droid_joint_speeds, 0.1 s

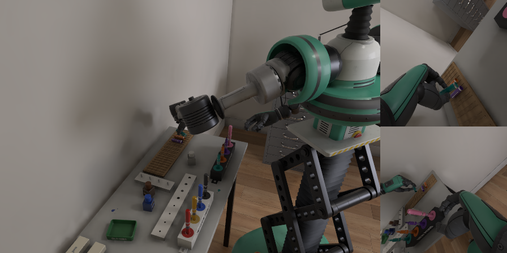R joints 66 34 -120 101 120 15 41, 332 93 105, -29 91 -29, 90 16 -40, 27, tips 15 26 124, 24 68 125, 6 67 125, -10 40 66, -22 39 60. L joints 11 71 -36 94 83 -25 -51, 463 389 86, 27 20 -94, -65 76 -2, 4, tips 15 -33 123, 16 -60 124, 7 -45 63, -10 -43 56, -22 -42 51. Torso joints 354. Base. Camera -600 816 840, 77 -35 -54, -41 -91 0

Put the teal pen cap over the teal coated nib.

[0.01, -0.02, -0.01, -0.01, 0.03, 0.01, -0.01, 0.72, 0.000, 0.000, 0.000, 0.000, 0.000, 0.000, 0.000, 0.000, 0.000, 0.000, 0.000, 0.000, 0.000, 0.000, 0.000, -0.43, 0.36, 0.08, 0.36, -0.97, 0.56, 1.00, 1.00, 0.000, 0.000, 0.000, 0.000, 0.000, 0.000, 0.000, 0.000, 0.000, 0.000, 0.000, 0.000, 0.000, 0.000, 0.000, 0.000, 0.000, 0.000, 0.00]
